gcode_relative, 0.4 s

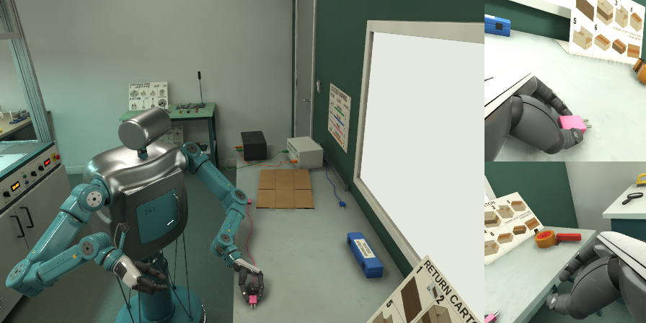R 545 -277 184, 45 69 -57, 84 -55 0, 12, tips 15 27 124, 15 66 125, 6 44 74. L 676 -39 11, 54 -65 -54, -77 -64 0, 7, tips 16 -32 124, 16 -65 126, 6 -43 72. Base. Camera 1228 -691 867, -60 70 -39, 77 64 -5

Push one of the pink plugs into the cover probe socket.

T1 G91 G1 X35.7 Y37.1 Z-0.7 A0.6 B-0.2 C1.4 S12.8
T2 G91 G1 X-5.2 Y9.0 Z27.6 A0.2 B-0.1 C1.4 S0.0
T2 M100 (thumb) -0.2 4.3 2.7
T2 M100 (index) -0.9 -4.1 3.0
T2 M100 (middle) 0.1 -0.2 -4.1
